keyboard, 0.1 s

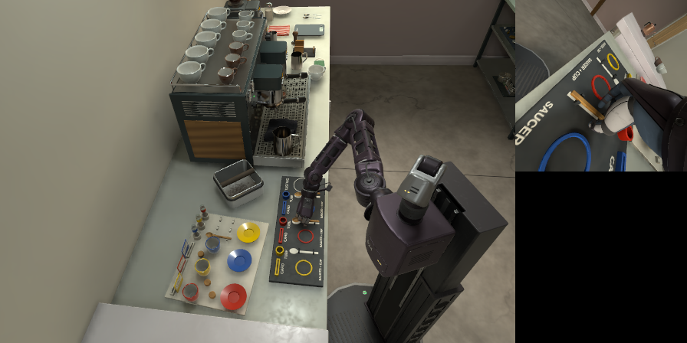R 103 1218 815, -16 99 3, -19 0 -98, 15, tips 12 20 105, 12 59 105, 5 36 62, -8 34 54, -18 33 49. Base. Camera 1208, -6 74 67, 100 8 0

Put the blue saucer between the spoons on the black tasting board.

> a1 r8 x1
